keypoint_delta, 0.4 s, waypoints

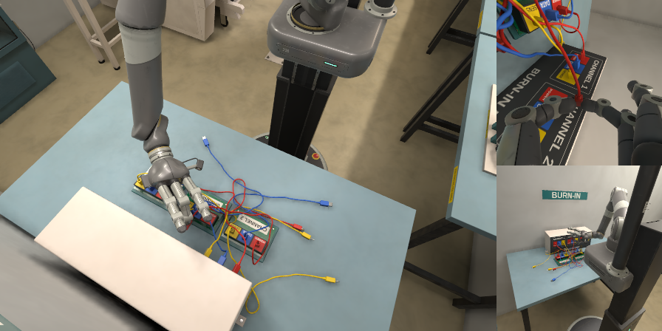R -146 659 197, 40 29 -87, 35 -93 -15, 6, tips 0 -17 157, 30 94 176, 0 13 160, -30 95 176. Base. Camera 839, 1 87 49, 100 -1 0

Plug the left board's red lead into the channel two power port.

R500506498500497500495508501t500505497i500499501m500492497r500499500
